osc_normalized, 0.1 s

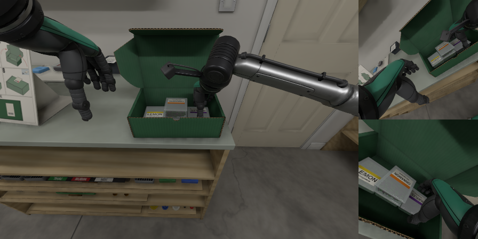R 580 -64 904, 0 0 -100, 100 -2 0, 83, tips 15 -2 125, 21 96 125, 4 96 126, -12 97 121, -28 98 106. L 444 157 1039, 0 0 -100, -100 0 0, 83, tips 15 2 125, 21 -96 126, 4 -96 125, -13 -97 121, -27 -93 108. Base. Head 0 24. Camera 215 0 1177, 76 0 -65, 0 -100 0

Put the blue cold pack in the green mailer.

[-0.028, -0.015, 0.113, 0.000, 0.000, 0.000, -0.74, 0.000, 0.000, 0.000, 0.000, 0.000, 0.000, 0.000, 0.000, 0.000, 0.000, 0.000, 0.000, 0.000, 0.000, 0.000, 0.000, 0.000, 0.000, 0.000, 0.000, 0.000, -0.74, 0.000, 0.000, 0.000, 0.000, 0.000, 0.000, 0.000, 0.000, 0.000, 0.000, 0.000, 0.000, 0.000, 0.000, 0.000, 0.000, 0.000, 0.000, 0.000, 0.000]
